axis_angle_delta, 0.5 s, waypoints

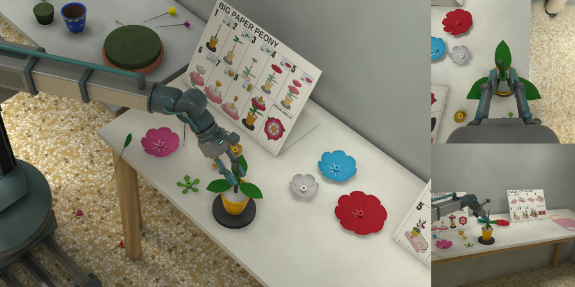R 863 365 164, 67 9 -74, 13 -99 0, 24. Base. Camera 1592 -479 1710, -43 45 -79, 70 72 3

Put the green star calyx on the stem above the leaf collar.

position: -4.5 -0.8 4.6; rotation: -0.60 0.35 0.72 0.7
